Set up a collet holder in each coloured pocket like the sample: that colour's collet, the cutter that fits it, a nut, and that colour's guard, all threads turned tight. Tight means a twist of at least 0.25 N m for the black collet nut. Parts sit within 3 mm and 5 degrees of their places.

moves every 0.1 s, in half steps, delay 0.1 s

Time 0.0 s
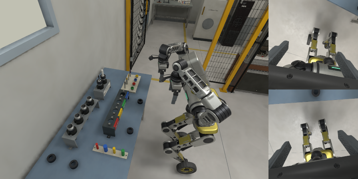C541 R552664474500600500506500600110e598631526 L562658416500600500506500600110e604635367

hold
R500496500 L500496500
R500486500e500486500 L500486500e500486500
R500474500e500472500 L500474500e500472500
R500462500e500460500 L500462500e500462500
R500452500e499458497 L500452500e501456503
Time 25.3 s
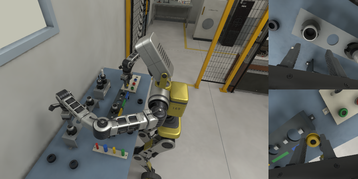C541 R489707498500600500555500584032e531644555 L406697394500600500501500600059e465652354

R466472398499480502500 L486518492499502502500
R467474399499480502500
R467472399499480502500
R466472398500480500500
R467474396500482500500e440480410
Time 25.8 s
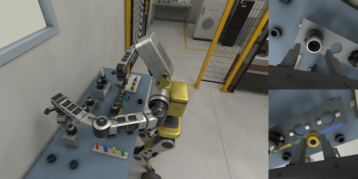C541 R480700471500600500539500592032e508635536 L402701392500600500502500600059e465654356

R467474399497484501500e450482409
R470478403497486501500e459488413 L500500500
R472484411499488502500e464496416
R479502434499492502500e474504435
R487514460499496502500
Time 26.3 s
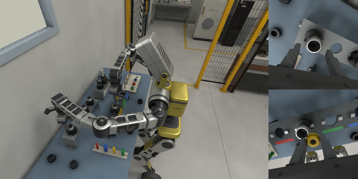C541 R471695444500600500525500597032e494632512 L402701392500600500502500600059e465654356

R493514484
hold
hold
hold
R500504500 L499518502
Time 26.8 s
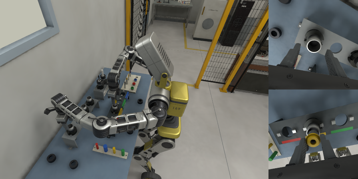C541 R470697439500600500523500597032e492633507 L402701392500600500502500600059e465653356

R500510500 L499536502
R500518500 L499546502
R500524500 L500546500
R502526501 L502538501
R500524500 L500526500
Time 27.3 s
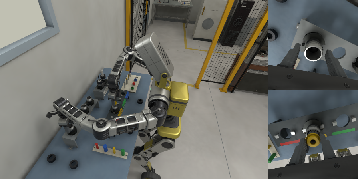C541 R470701439500600500523500597032e491635507 L402711392500600500502500600059e464657356

R500518500
R500514500
R500508500 L500500500
R500504500
hold
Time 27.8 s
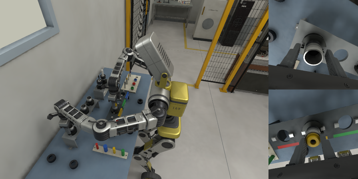C541 R470705439500600500523500597032e491637507 L402713392500600500502500600059e464659356

hold
hold
hold
L498500499
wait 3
R500502500500500500513 L500500500500500500470
hold
hold
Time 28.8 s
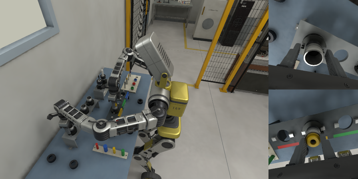C541 R470705439500600500523500597032e491637507 L402713392500600500502500600057e464659356

hold
R500490500 L500490500
R500470500 L500470500
R503456511500502500500 L500438500
R508454533500504500500 L500402500
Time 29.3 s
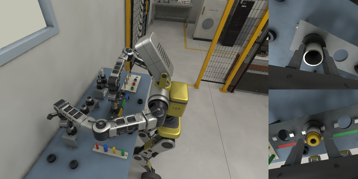C541 R469703439500600500523500597045e491636507 L402712392501600500502500600040e464659356

R512468561500510500500 L502390504
R514492585500516500500e535490574 L504386505
R516510598500522500500e543498584 L521402508
R518518602500526500500e547506584 L548422517502502501500
R518520602501528498485e551514582 L574450528500506500500e521478457
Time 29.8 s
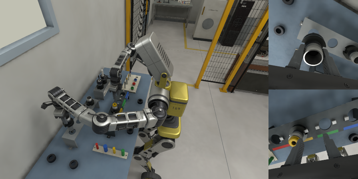C541 R472697456500600500534501594045e499633523 L403688392500600500502500600040e465648358

R516520601501528498500e556516578 L590468533500508500500e522486452
R515522603500528500500e561518574 L598482535500510500500e521494457
R515522603502528501500 L599486536500510500500e520494463
R516520601502528501500 L600484539501510498500
R516520601501528498500 L600486539501510498500
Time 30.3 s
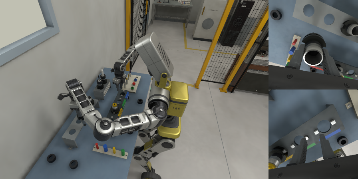C541 R476703483500600500557500582030e515637544 L426681401499600500509500600040e470645346

R518522602501530498500 L601486537500510500500
R517522604500530500500 L601486537500510500500
R516522601502528501500e575526538 L597488537501510498500
R516522601502528501500e571524529 L592494537501510498500
R514522597502526501500 L576504529
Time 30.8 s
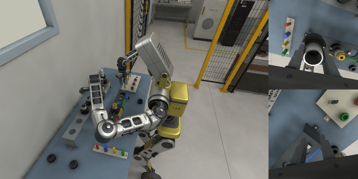C541 R481709510500600499577500564030e535646557 L452679410500600500519500598040e472643343

R514526593501522498500 L550514518500504500500
R512532573501518498500 L524514510
R507532546500512500500 L509504505
R504524521
R502512508
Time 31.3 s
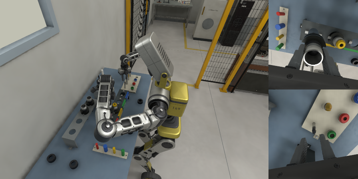C541 R484716531500600499587500549030e549652561 L464683415500600500522500597040e471643345

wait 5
R501498498
hold
hold
hold
R501524498 L500500500
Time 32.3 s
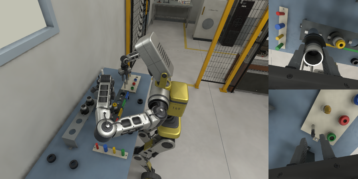C541 R484718532500600500588500548030e549653561 L464683415500600500522500598040e471643345

R501550498 L500512500500502500500
R502566501 L500532500e500514493
R502566501 L502548501e499518495
R502552501 L502560501e498522496
R500534500502500501500 L502562501e497528493
